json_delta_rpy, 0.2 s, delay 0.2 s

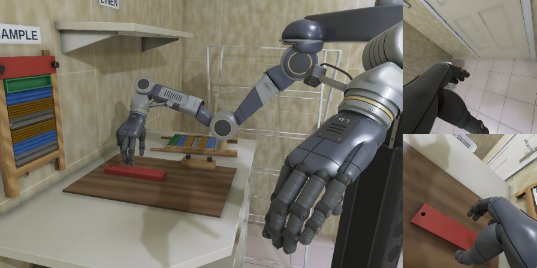R 510 -464 70, -1 0 -100, 73 68 -1, 69, tips 15 5 124, 24 89 125, 6 89 125, -10 41 66, -22 39 59. L 522 218 221, 0 0 -100, -100 0 0, 96, tips 15 12 123, 21 -106 124, 4 -106 125, -13 -107 122, -28 -104 102. Base. Camera 817 430 426, -51 -81 -28, -85 52 4

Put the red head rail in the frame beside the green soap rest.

{"right": {"position": {"x": 0.5, "y": 0.0, "z": -0.9}, "rotation": {"roll": -0.5, "pitch": -0.1, "yaw": 0.2}}, "left": {"position": {"x": -0.4, "y": -0.3, "z": 0.2}}}
